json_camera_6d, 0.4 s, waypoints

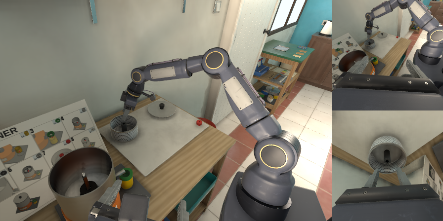R -200 17 899, -43 75 51, 8 59 -80, 52. L -31 155 328, 10 -14 99, 96 28 -6, 110. Base. Camera 689, 5 -81 -59
{"right": {"position": [-0.200, 0.017, 0.899], "rotation": [0.900, 0.300, 0.317, 0.085, 0.592, -0.802], "gripper": 0.052}, "left": {"position": [-0.031, 0.155, 0.328], "rotation": [0.268, -0.950, -0.158, 0.959, 0.280, -0.055], "gripper": 0.110}, "base": [0.000, 0.000, 0.000]}

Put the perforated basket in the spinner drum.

{"right": {"position": [-0.211, 0.066, 0.933], "rotation": [0.900, 0.300, 0.316, 0.085, 0.592, -0.801], "gripper": 0.052}, "left": {"position": [-0.031, 0.155, 0.328], "rotation": [0.269, -0.950, -0.159, 0.958, 0.280, -0.054], "gripper": 0.110}, "base": [0.000, 0.000, 0.000]}
